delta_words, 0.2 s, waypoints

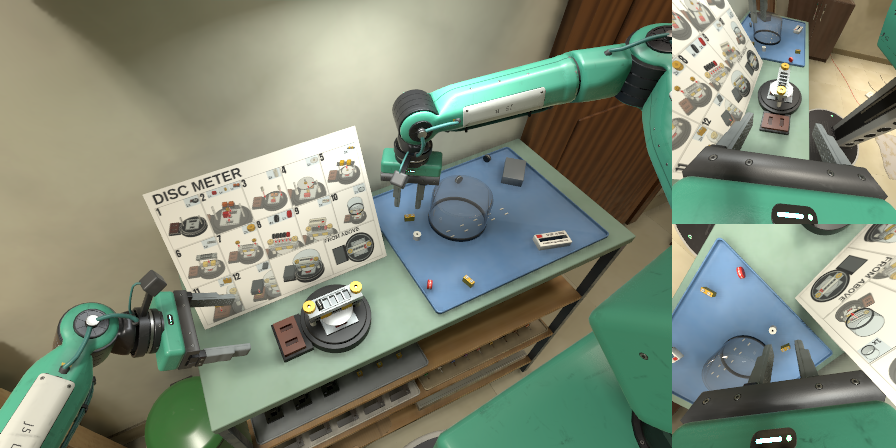R 107 629 583, 0 100 0, -98 0 20, 32. L -211 605 303, 75 57 34, 41 0 -91, 88. Base. Camera 763, -5 76 64, 100 7 0

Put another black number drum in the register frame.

R right 32 down 1 away 37 ccw 10 L right 0 B500500500
